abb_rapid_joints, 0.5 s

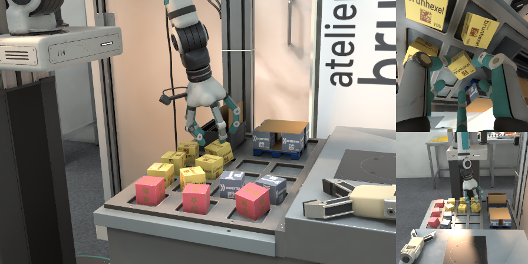R joints -10 37 127 60 14 -112, 481 125 89, 12 23 -97, 42 87 26, 72, tips 0 -45 147, 41 -13 147, 25 35 147, -26 35 147, -41 -14 147. Torso joints 694. Base. Camera 978 -974 446, -43 86 -28, 90 43 -4
MoveAbsJ [-9.9,37.0,126.6,59.9,13.5,-112.4], vmax, fine, tool0;
g_MoveTo 71.9;
Set_thumb [0.0,-45.1,146.8];
Set_index [40.8,-13.1,146.6];
Set_middle [25.5,35.2,146.9];
Set_ring [-25.5,34.8,147.1];
Set_little [-40.8,-13.5,146.8];
Set_torso [694.0];
Set_base [0.0,0.0,0.0];

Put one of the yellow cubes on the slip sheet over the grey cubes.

MoveAbsJ [-9.7,38.5,126.2,64.6,13.4,-117.4], vmax, fine, tool0;
g_MoveTo 67.6;
Set_thumb [0.0,-42.3,146.3];
Set_index [40.3,-12.6,146.5];
Set_middle [24.3,34.3,146.8];
Set_ring [-24.6,34.1,146.7];
Set_little [-39.7,-12.6,146.7];
